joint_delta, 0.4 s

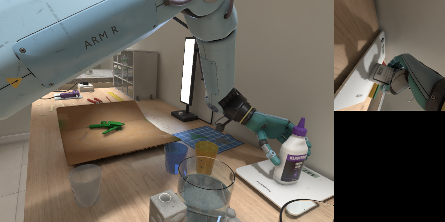R joints 3 53 24 87 -96 77 63, 922 -118 876, -23 -83 -51, 97 -26 -1, 60, tips 14 8 124, 20 83 125, 4 83 125, -12 83 121, -27 83 110. Torso joints 553. Camera 411 -321 1133, 52 80 -31, 85 -53 6

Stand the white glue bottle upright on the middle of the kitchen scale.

R500501500500501499499504t501498500i500503500m500503500r500504500l500503500
